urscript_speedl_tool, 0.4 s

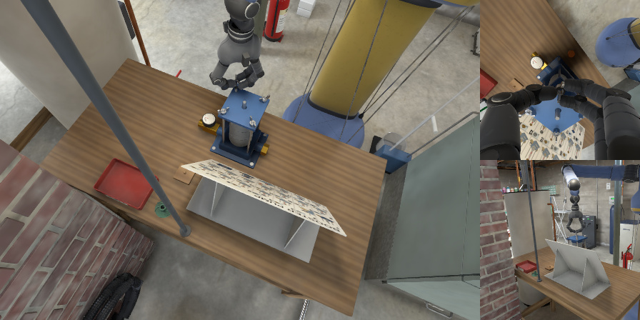R 28 649 539, 0 100 0, 93 0 36, 5, tips 0 -16 158, 15 14 160, -15 9 160. Base. Camera 900, 5 91 42, 100 -6 0

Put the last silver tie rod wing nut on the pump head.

speedl(in_tool([-0.007, -0.002, 0.003, 0.00, 0.00, 0.00]), a=5)
rq_move(255)
set_thumb([0.000, 0.000, 0.000])
set_index([0.000, 0.000, 0.000])
set_middle([0.000, 0.000, 0.000])
set_base([0.000, 0.000, 0.000])
